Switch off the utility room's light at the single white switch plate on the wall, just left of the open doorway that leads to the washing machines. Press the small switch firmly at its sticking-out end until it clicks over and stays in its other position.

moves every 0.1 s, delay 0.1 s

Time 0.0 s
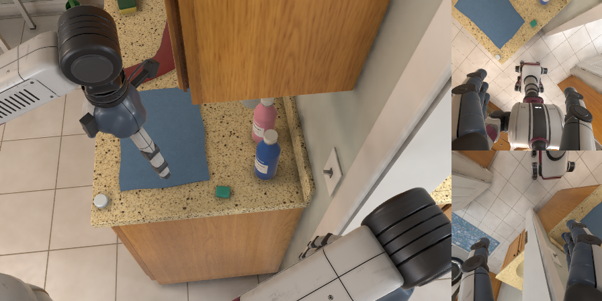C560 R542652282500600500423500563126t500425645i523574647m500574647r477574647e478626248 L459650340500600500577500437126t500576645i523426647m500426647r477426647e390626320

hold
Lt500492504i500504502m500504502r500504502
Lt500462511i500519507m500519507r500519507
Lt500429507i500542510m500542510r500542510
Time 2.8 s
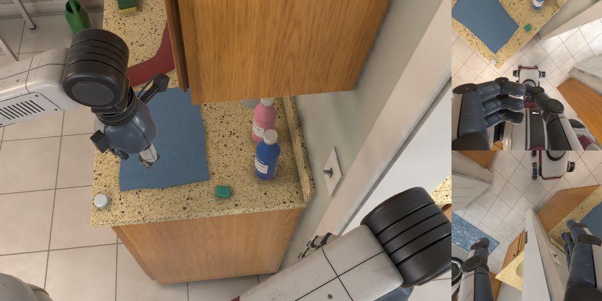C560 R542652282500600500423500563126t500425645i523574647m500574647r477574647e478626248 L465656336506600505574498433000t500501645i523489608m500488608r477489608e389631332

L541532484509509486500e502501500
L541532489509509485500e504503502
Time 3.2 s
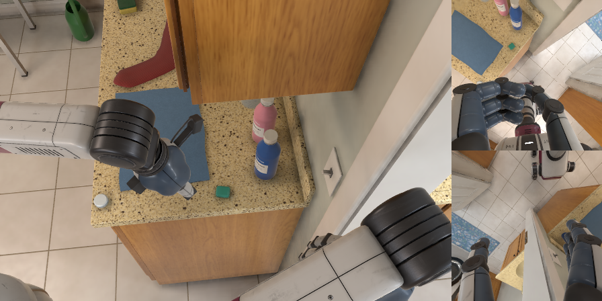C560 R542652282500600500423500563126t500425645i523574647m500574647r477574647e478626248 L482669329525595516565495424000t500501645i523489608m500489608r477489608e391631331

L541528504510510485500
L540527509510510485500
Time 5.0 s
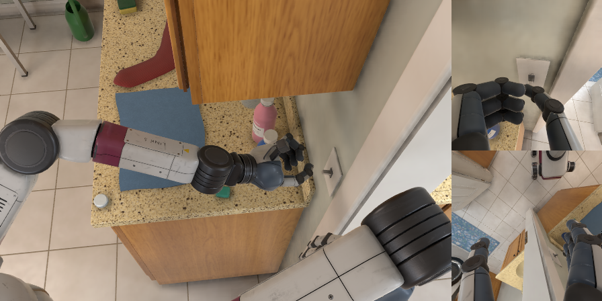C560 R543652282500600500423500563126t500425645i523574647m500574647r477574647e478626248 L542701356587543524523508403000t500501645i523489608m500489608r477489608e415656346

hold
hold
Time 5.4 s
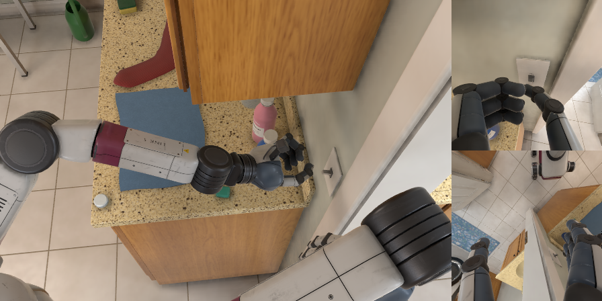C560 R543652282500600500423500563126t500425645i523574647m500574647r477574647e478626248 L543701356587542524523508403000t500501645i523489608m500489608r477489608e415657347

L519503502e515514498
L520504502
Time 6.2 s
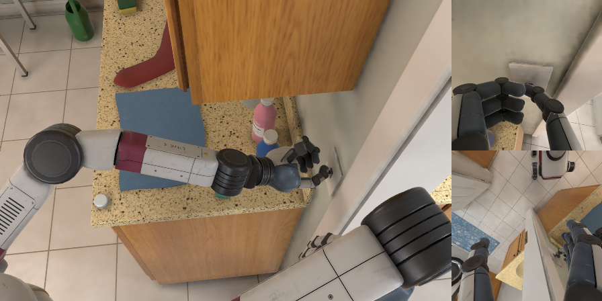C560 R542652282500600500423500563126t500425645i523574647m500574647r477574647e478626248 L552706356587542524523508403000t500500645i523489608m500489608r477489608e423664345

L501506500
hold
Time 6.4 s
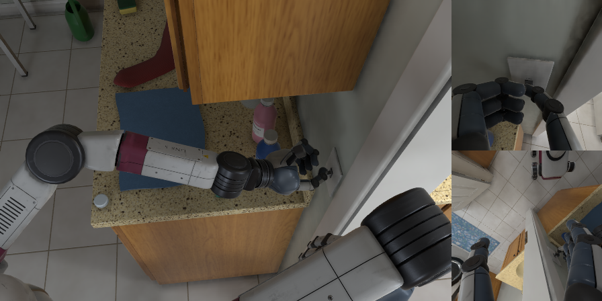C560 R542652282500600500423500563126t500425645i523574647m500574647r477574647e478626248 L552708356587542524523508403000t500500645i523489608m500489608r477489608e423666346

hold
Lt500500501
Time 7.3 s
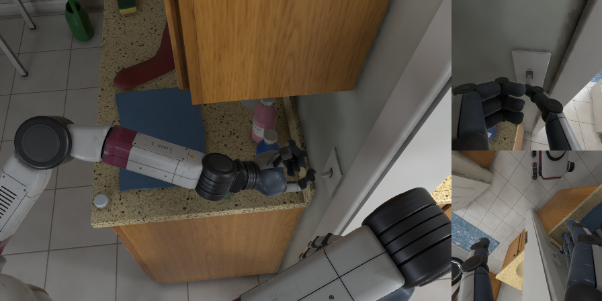C560 R543652282500600500423500563126t500425645i523574647m500574647r477574647e478626248 L542706355587542524523508403000t500500646i523489608m500489608r477489608e414667354

L463488493e467490512
L474491494e477496509
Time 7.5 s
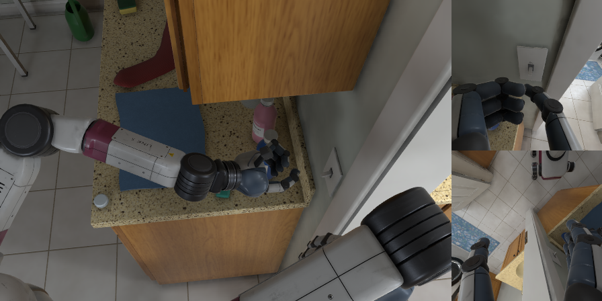C560 R542652282500600500423500563126t500425645i523574647m500574647r477574647e478626248 L533703353587542524523508403000t500500646i523489608m500489608r477489608e406666359

L485496497e487502507
L494499499
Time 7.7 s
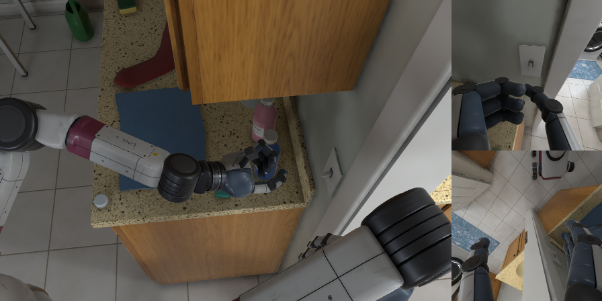C560 R542652282500600500423500563126t500425645i523574647m500574647r477574647e478626248 L527700352588542524523508403000t500500646i523489608m500489608r477489608e401665361

hold
hold
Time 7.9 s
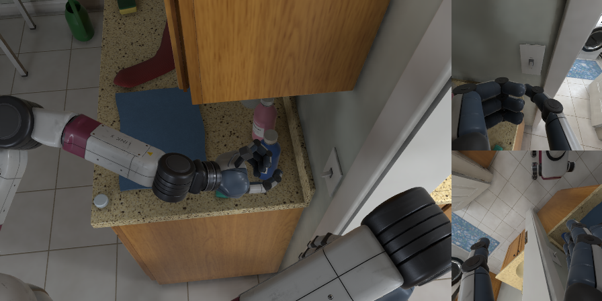C560 R542652282500600500423500563126t500425645i523574647m500574647r477574647e478626248 L525700352587542524523508403000t500500646i523489608m500489608r477489608e399666362

hold
Li500500501m500500501r500500501
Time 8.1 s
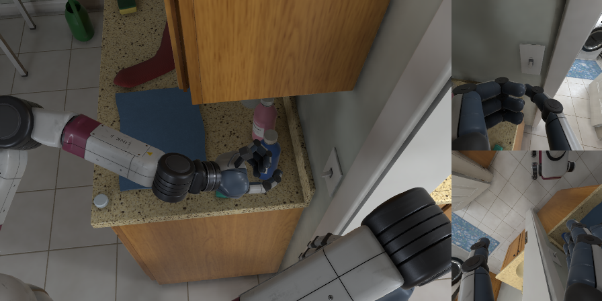C560 R542652282500600500423500563126t500425645i523574647m500574647r477574647e478626248 L525700351587542524523508403000t500500646i523489608m500489608r477489608e399665362

Lt500511503i500497511m500497511r500497511
L500500500t500534508i500480531m500480531r500480531
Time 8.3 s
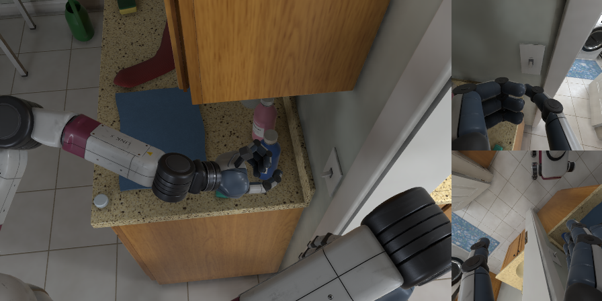C560 R542652282500600500423500563126t500425645i523574647m500574647r477574647e478626248 L525700352587542524523508403000t500500646i523489609m500488609r477489609e399665362

Lt500557505i500454537m500454537r500454537
Lt500564497i500445525m500445525r500445525
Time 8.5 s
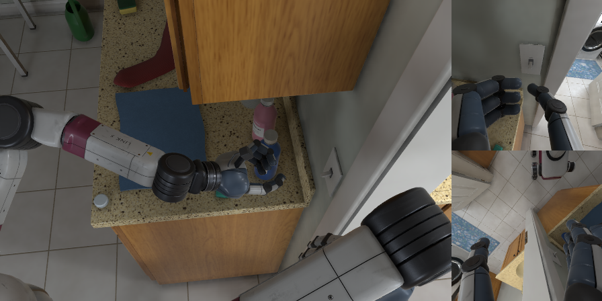C560 R542652282500600500423500563126t500425645i523574647m500574647r477574647e478626248 L525700351587542524523508403023t500518651i523478631m500477632r477478631e399665362

Lt500547492i500461508m500462508r500461508
Lt500528491
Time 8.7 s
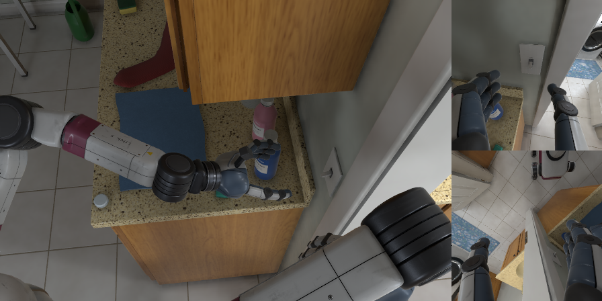C560 R542652282500600500423500563126t500425645i523574647m500574647r477574647e478626248 L525700352587542524523508403101t500556652i523439649m500438649r477439649e399665362

Lt500513495i500492498m500492498r500492498
hold
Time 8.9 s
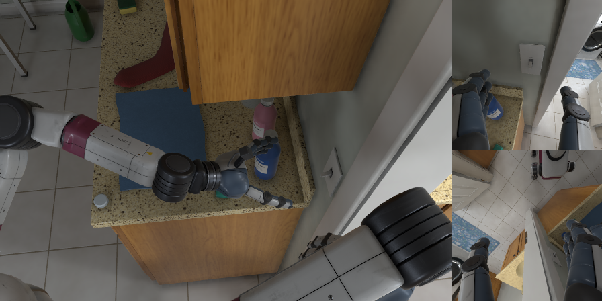C560 R542652282500600500423500563126t500425645i523574647m500574647r477574647e478626248 L525700352587542524523508403124t500572646i523431648m500431648r477431648e399665362

hold
hold
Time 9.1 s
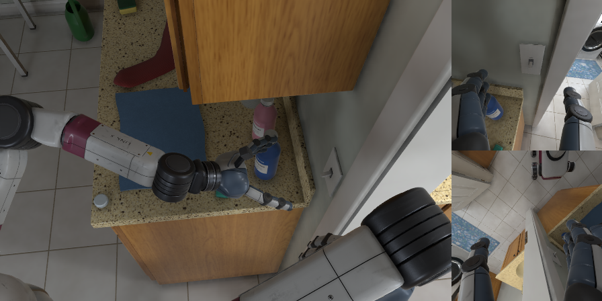C560 R542652282500600500423500563126t500425645i523574647m500574647r477574647e478626248 L525700352587542524523508403126t500575645i523427647m500427647r477427647e399665362

Li500499500r500499500
hold
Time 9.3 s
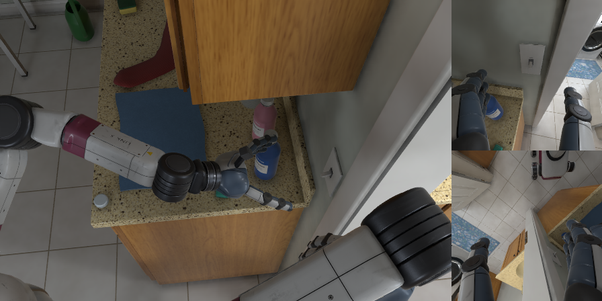C560 R542652282500600500423500563126t500425645i523574647m500574647r477574647e478626248 L525700352587542524523508403126t500576645i523427646m500426647r477427646e399665362

hold
hold
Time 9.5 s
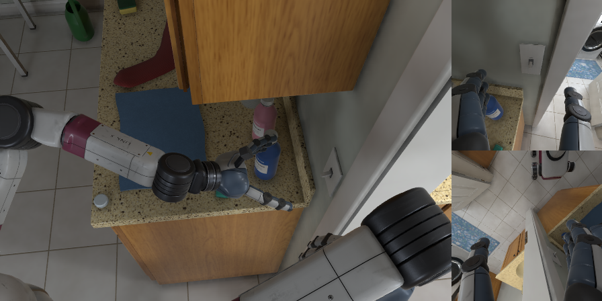C560 R542652282500600500423500563126t500425645i523574647m500574647r477574647e478626248 L525700352587542524523508403126t500576645i523426646m500426647r477426646e399665362

hold
hold
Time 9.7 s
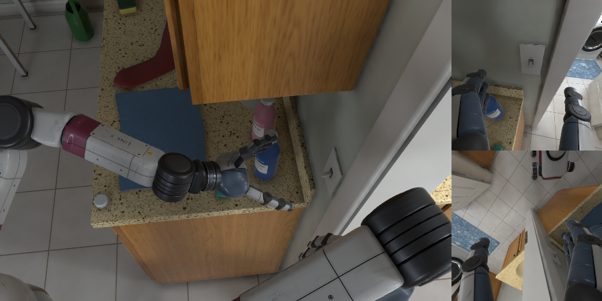C560 R542652282500600500423500563126t500425645i523574647m500574647r477574647e478626248 L525700352587542524523508403126t500576645i523426646m500426647r477426646e399665362

done
